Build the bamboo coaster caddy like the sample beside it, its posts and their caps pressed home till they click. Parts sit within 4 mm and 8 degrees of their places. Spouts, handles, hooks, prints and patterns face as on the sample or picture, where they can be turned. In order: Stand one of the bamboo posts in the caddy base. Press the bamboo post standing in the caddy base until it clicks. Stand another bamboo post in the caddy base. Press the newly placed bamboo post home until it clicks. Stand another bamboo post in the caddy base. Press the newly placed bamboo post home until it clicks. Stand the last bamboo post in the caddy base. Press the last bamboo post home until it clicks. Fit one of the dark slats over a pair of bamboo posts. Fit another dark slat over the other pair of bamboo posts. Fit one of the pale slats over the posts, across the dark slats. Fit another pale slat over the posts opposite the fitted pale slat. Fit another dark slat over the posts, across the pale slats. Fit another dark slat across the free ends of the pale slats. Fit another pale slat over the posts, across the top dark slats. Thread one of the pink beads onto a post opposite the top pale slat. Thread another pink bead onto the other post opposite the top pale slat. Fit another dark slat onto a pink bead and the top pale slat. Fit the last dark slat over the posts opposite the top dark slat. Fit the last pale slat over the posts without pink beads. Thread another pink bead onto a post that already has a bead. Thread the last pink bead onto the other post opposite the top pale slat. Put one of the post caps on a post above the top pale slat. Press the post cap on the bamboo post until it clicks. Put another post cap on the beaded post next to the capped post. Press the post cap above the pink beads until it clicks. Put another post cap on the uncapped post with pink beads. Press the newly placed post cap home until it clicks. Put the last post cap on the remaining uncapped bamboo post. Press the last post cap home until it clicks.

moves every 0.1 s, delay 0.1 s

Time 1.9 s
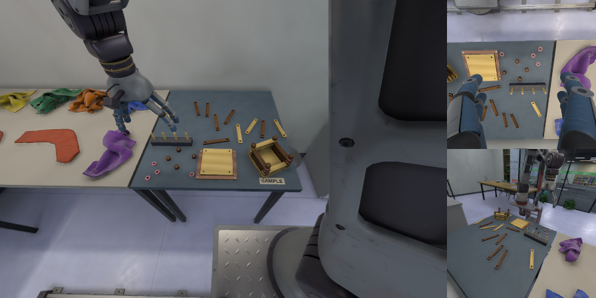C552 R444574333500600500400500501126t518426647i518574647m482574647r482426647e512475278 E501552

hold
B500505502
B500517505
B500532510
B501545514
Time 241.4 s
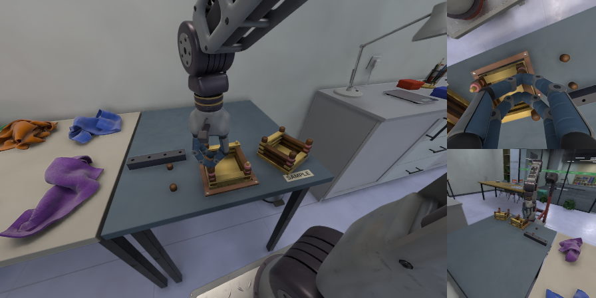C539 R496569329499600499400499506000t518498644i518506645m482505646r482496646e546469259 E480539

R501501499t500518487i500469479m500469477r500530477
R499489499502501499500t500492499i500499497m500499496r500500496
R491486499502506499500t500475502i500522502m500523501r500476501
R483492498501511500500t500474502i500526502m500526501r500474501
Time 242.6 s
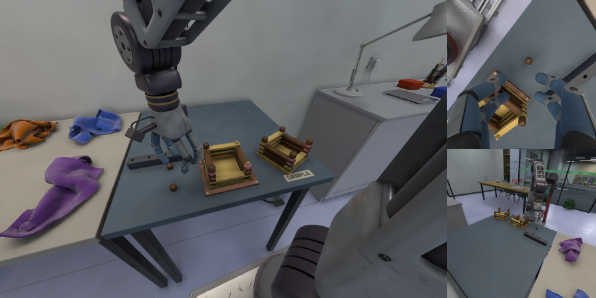C539 R467565318501600500415501553047t518469646i518531646m482531646r482469646e533466260 E480539

R490526499500512501500
R496529499500507500500
R499525499500503500500
R500517500
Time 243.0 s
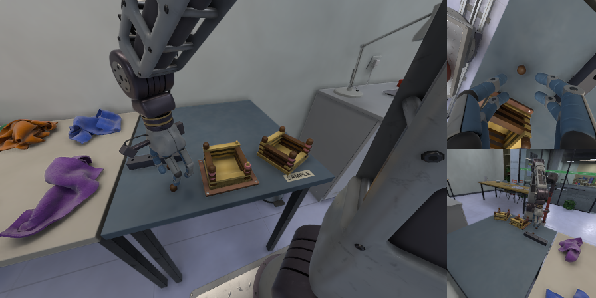C539 R463576318501600499424501565047t518469646i518531646m482531646r482469646e527467265 E480539

R501509500
R500503500
hold
hold
hold
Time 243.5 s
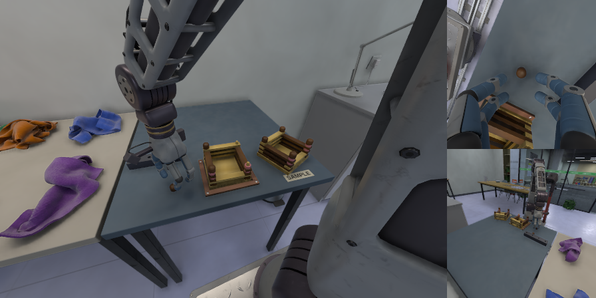C539 R463579318500600500424500565047t518469646i518531646m482531646r482469646e525467267 E480539

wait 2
R500508500t500503500i500497500m500497500r500503500
R500515500t500507500i500493500m500494500r500506500
R500516500t500510500i500490500m500490500r500510500
R501512500t500511500i500489500m500489500r500511500
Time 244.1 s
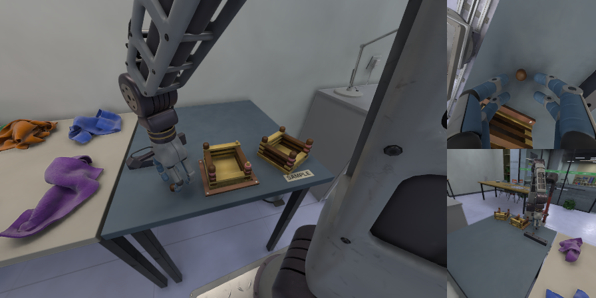C539 R463584318500600500424500565039t518473646i518527646m482528646r482473646e523468268 E480539

R500508500t500511500i500488500m500489500r500511500
R500505500t500502500i500497500m500498500r500502500
Rt500505499i500492498m500492498r500508498
Rt500508497i500488495m500488496r500511496
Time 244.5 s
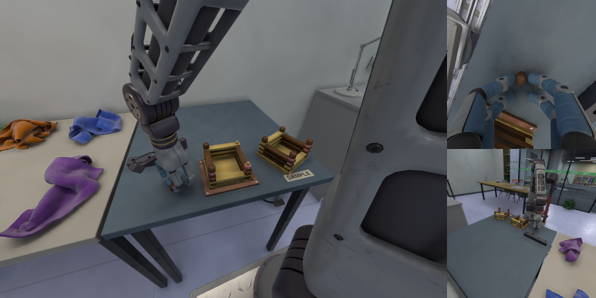C539 R463587318500600500424500565020t518482646i518518646m482518646r482482646e522468270 E480539

Rt500510497i500486495m500487496r500513496
Ri500489497m500493498r500507498
Ri500489496m500497499r500503499
hold
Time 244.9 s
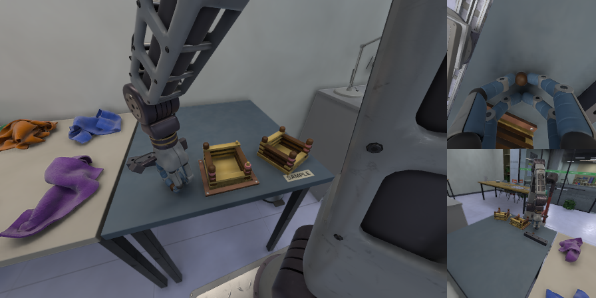C539 R463587318500600500424500565016t518484646i518516646m482507643r482493643e522468270 E480539

R500499500i500488495r500502499
R500492500m500498499
R500482500500501500500i500488496
R500468500r500502499
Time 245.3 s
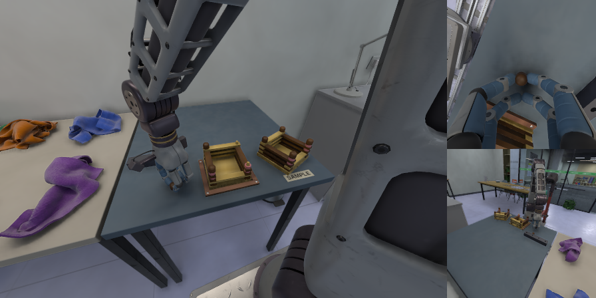C539 R463584318500600500424500565016t518484646i518516646m482507643r482493643e522468269 E480539

R502457501500503500500t500509496m500498499
R514457502500510500500
R527465503500516500500
R539478503500519500500
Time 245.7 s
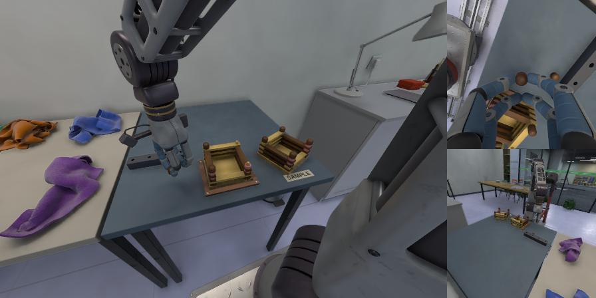C539 R469566319500600500434500575016t518485646i518516646m482507643r482493643e534466260 E480539

R545489504500519500500t500508497i500487495
R548494505500519499500
R549496505500519499500
R549496505500519499500
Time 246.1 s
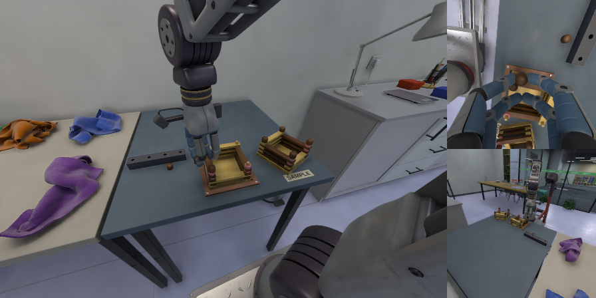C539 R487562320499600500455500589016t518485646i518516646m482507643r482493643e541467252 E480539

R549496505500519499500
R549496505500519499500
R548496505500519499500
R546498504500518499500
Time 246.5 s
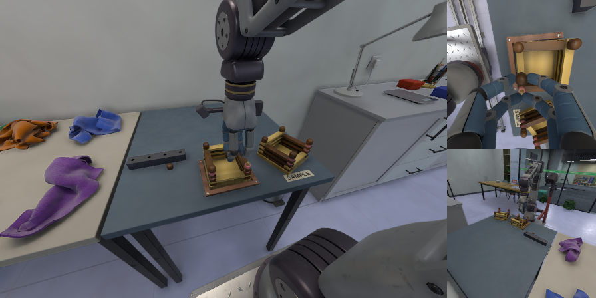C539 R508560322499600499483500598016t518484646i518516646m482507643r482493643e544468241 E480539

R541500504500516499500
R526505503501512499500
R511511502500508499500
R503508501
